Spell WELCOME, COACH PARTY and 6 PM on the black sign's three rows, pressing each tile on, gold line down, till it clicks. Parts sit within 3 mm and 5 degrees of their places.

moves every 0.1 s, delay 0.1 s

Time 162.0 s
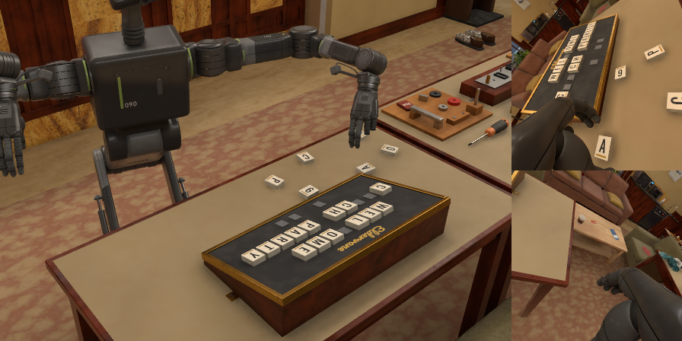C534 R361695553500600500523500403096t515488623i521606624m504606625r487607622l472604602e289681603 L577725632503600496530503595068t515495624i523412625m507412625r490460566l478461559e540686716

L513511554502517501500
L514512554503517500500
L513513550502517500500
L512515546502516501500
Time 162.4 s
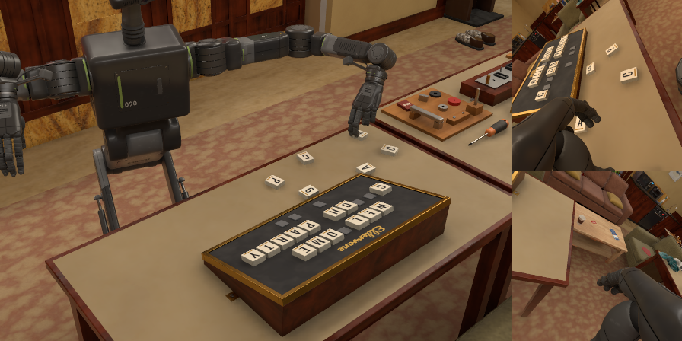C534 R361695553500600500523500403096t515488623i521606624m504606625r487607622l472604602e289680604 L583730655501600498552501585068t515495624i523412625m507412625r490460566l478461559e538687721

L509515535502511501500
L505514521502506500500
L502509509
L500504503
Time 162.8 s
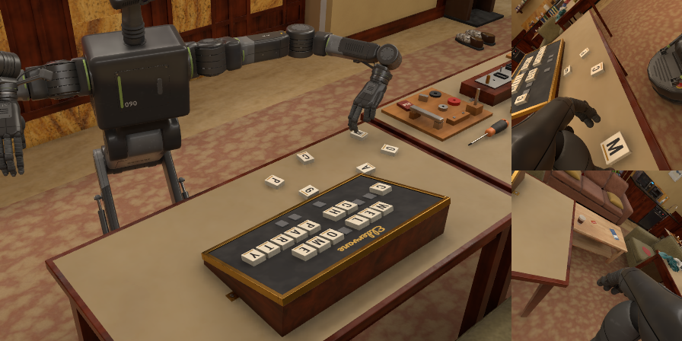C534 R361695553499600500523500403096t515488623i521606624m504606625r487607622l472604602e289680604 L587736670500600499565500576068t515495624i523412625m507412625r490460566l478461559e538686720

hold
hold
L500499499
L500500499t500498500i500504500m500503500
L498507497t500495500i500506500m500505500
